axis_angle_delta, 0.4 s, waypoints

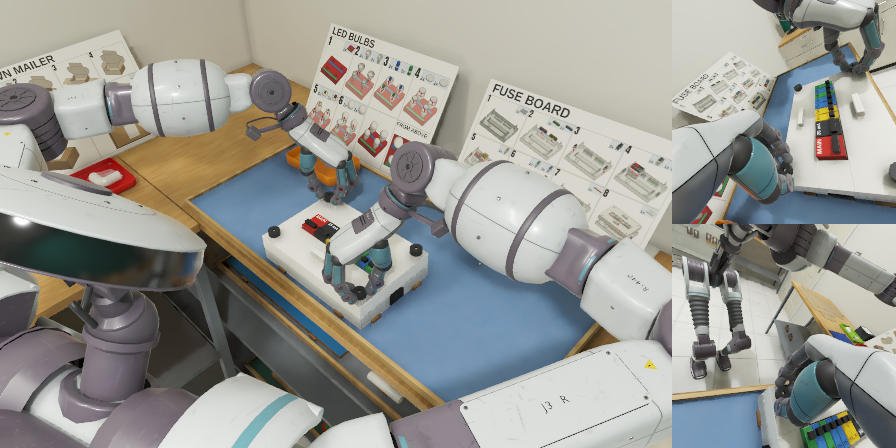R 557 -90 94, 0 -2 -100, -58 81 -1, 15, tips 21 40 153, 34 76 154, 9 75 153. L 780 91 96, 2 2 -100, -18 98 2, 15, tips 22 -40 152, 34 -75 154, 8 -75 153. Camera -44 -398 824, 66 38 -65, 46 -89 -6

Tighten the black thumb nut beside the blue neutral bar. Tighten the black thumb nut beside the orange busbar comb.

right position: -0.1 0.0 0.1; rotation: 0.03 -0.01 -1.00 40.6; gripper: 0.0; thumb: 0.2 1.6 -0.4; index: -0.1 -0.6 -0.3; middle: 0.0 -0.6 -0.2
left position: 0.0 -0.1 0.1; rotation: 0.01 0.02 -1.00 43.8; gripper: 0.0; thumb: 0.0 -1.5 -0.4; index: -0.1 0.8 -0.2; middle: 0.0 0.7 -0.2
